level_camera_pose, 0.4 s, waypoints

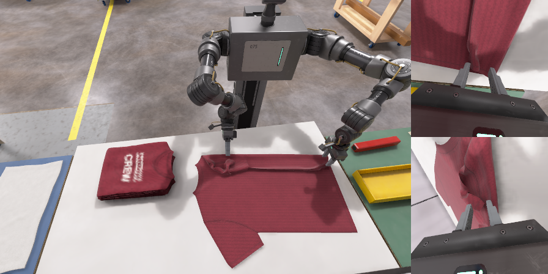R 88 905 601, 0 72 -70, 0 70 72, 32. L 575 902 549, 0 100 0, 1 0 100, 42. Base. Camera 956, -2 79 62, 100 3 0
R522726400500572430500570572032 L644726387500600500501500600042 B500500500

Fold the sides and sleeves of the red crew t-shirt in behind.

R522727400499571430500570571032 L644727387500600500501500600042
